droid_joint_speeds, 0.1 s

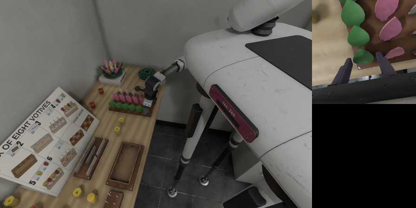R joints 18 85 -93 140 73 -87 61, 454 284 49, 11 18 -98, 87 -49 1, 57. Torso joints 663. Base. Camera -153 407 768, 65 -20 -74, -30 -95 0

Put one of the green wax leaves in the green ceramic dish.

[-0.01, -0.04, -0.08, -0.03, -0.08, 0.02, -0.01, 0.60, 0.000, 0.000, 0.000, 0.00]
